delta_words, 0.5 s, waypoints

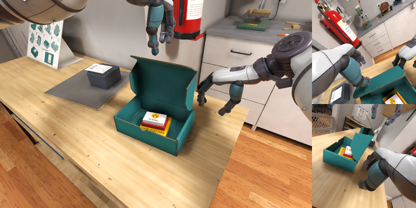R 181 355 434, -21 98 3, -80 -19 57, 50, tips 21 23 153, 30 93 155, 6 93 154. L 10 161 504, 5 99 13, -46 14 -88, 55, tips 21 -20 153, 29 -96 155, 6 -95 154. Base. Camera 441, -2 62 79, 100 3 0

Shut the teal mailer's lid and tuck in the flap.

R right 0 open 1t500501500i500500500m500500500 L down 2 tipaway 0 close 1t500500500i500499500m500501499 B500500500
